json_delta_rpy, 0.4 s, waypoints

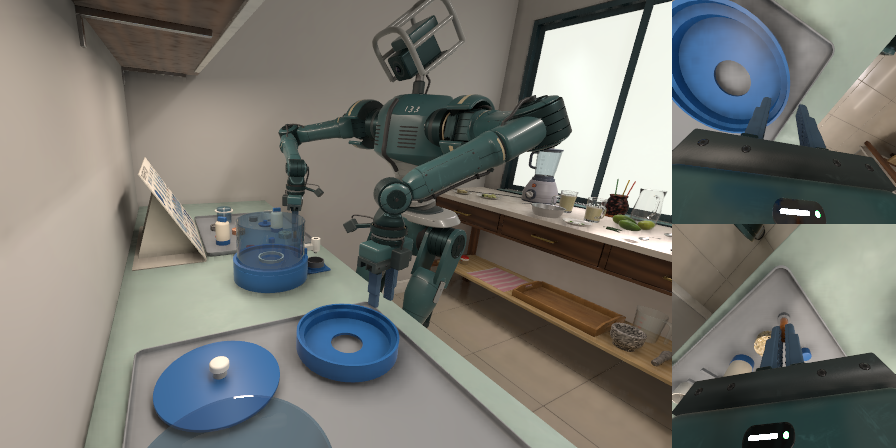R 346 -223 59, 0 -1 -100, 58 82 -1, 6. L 476 341 85, 0 0 -100, -100 -8 0, 36. Base. Camera 920 743 407, -59 -75 -28, -79 60 6

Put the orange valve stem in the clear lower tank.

{"right": {"position": {"x": 10.8, "y": 36.5, "z": 46.5}, "rotation": {"roll": 0.5, "pitch": -0.2, "yaw": 2.8}, "grip": 0.00}, "left": {"position": {"x": -0.1, "y": 0.0, "z": 0.1}}}
